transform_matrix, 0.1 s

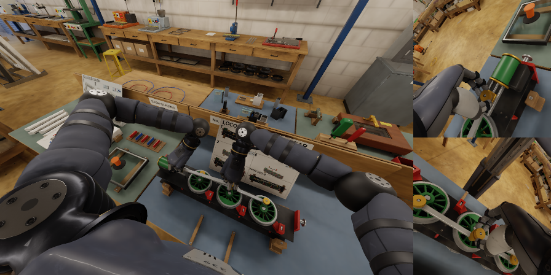R 382 44 180, 0 0 -100, -100 -4 0, 17, tips 11 31 124, 24 62 125, 6 64 126, -10 42 57, -22 41 51. L 349 284 180, 0 -1 -100, 86 -51 1, 17, tips 18 -30 124, 24 -63 125, 5 -60 123, -10 -41 56, -22 -42 51. Base. Camera 122 35 721, 60 30 -74, 45 -89 0
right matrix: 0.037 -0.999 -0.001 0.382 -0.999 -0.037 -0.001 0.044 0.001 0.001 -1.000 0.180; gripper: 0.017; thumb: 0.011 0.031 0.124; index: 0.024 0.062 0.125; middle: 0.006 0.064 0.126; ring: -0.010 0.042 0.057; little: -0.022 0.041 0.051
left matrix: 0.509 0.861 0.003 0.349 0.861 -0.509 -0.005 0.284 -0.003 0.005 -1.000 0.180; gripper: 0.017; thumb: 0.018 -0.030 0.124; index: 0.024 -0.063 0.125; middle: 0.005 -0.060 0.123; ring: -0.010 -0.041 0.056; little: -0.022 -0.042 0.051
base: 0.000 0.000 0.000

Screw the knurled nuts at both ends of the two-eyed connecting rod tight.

right matrix: 0.034 -0.999 0.002 0.381 -0.999 -0.034 0.000 0.045 0.000 -0.002 -1.000 0.180; gripper: 0.020; thumb: 0.008 0.029 0.123; index: 0.024 0.064 0.125; middle: 0.006 0.067 0.126; ring: -0.009 0.041 0.057; little: -0.021 0.040 0.052
left matrix: 0.509 0.861 0.003 0.348 0.861 -0.509 -0.005 0.284 -0.003 0.005 -1.000 0.180; gripper: 0.021; thumb: 0.018 -0.028 0.123; index: 0.023 -0.067 0.125; middle: 0.006 -0.063 0.123; ring: -0.010 -0.040 0.057; little: -0.022 -0.041 0.052
